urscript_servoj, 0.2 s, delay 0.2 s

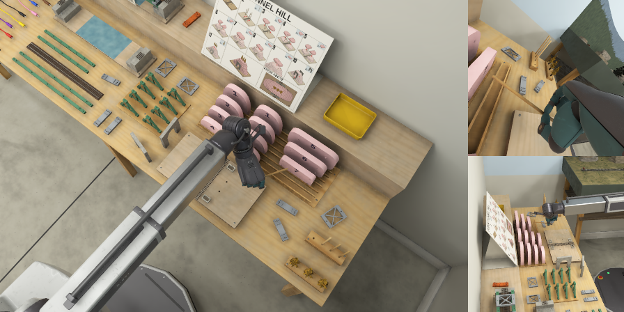R joints -3 85 253 -36 -104 111, 737 -81 80, -7 -4 -100, -38 -92 7, 0, tips 18 39 104, 20 53 103, 7 32 70, -8 28 66, -17 30 58. Torso joints 693. Base. Camera 381 -296 1386, 27 23 -93, 66 -76 0
servoj([-0.0485, 1.4860, 0.253, -0.6334, -1.8204, 1.9440])
rq_move(255)
set_thumb([0.018, 0.039, 0.104])
set_index([0.020, 0.053, 0.103])
set_middle([0.007, 0.032, 0.070])
set_ring([-0.008, 0.028, 0.066])
set_little([-0.017, 0.030, 0.058])
set_torso([0.693])
set_base([0.000, 0.000, 0.0000])

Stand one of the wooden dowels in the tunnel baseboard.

servoj([-0.0986, 1.4989, 0.233, -0.7728, -1.7718, 1.6552])
rq_move(254)
set_thumb([0.018, 0.045, 0.101])
set_index([0.021, 0.049, 0.100])
set_ring([-0.008, 0.029, 0.063])
set_little([-0.016, 0.031, 0.060])
